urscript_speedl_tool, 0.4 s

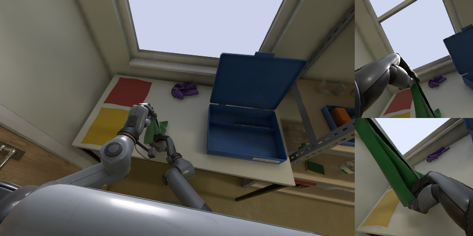R -120 701 326, -91 31 28, 30 0 96, 20, tips 17 28 124, 25 66 125, 6 65 124, -14 66 121. L -93 476 336, 30 75 59, 1 62 -79, 0, tips 12 -46 122, 23 -42 122, 6 -56 128, -13 -48 121. Base. Head 10 56. Camera 1558, 0 83 56, 100 0 0

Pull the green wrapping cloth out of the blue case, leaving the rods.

speedl(in_tool([0.005, 0.001, 0.029, 0.02, 0.01, -0.01]), a=5) # right
rq_move(202) # right
set_thumb([0.000, 0.000, 0.000]) # right
set_index([0.000, 0.000, 0.000]) # right
set_middle([0.000, 0.000, 0.000]) # right
set_ring([0.000, 0.000, 0.000]) # right
speedl(in_tool([0.000, 0.000, 0.000, 0.00, 0.00, 0.00]), a=5) # left
rq_move(255) # left
set_thumb([0.000, 0.000, 0.000]) # left
set_index([0.000, 0.000, 0.000]) # left
set_middle([0.000, 0.000, 0.000]) # left
set_ring([0.000, 0.000, 0.000]) # left
set_base([0.000, 0.000, 0.000])
set_head([0.00, 0.00])
